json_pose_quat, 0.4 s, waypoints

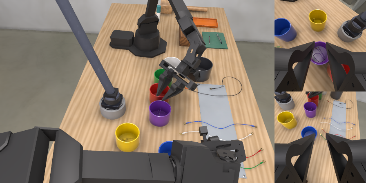R 297 -238 193, -11 71 -70, 94 31 16, 25. L 186 -13 126, -48 -50 -72, -74 68 2, 25. Camera 212 -594 706, -14 70 -70, 98 19 0
{"right": {"position": [0.297, -0.238, 0.193], "rotation": [0.265, -0.516, -0.763, -0.285], "gripper": 0.025}, "left": {"position": [0.186, -0.013, 0.126], "rotation": [0.345, 0.377, -0.848, 0.141], "gripper": 0.025}}

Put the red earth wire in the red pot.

{"right": {"position": [0.303, -0.244, 0.193], "rotation": [0.261, -0.526, -0.757, -0.289]}}
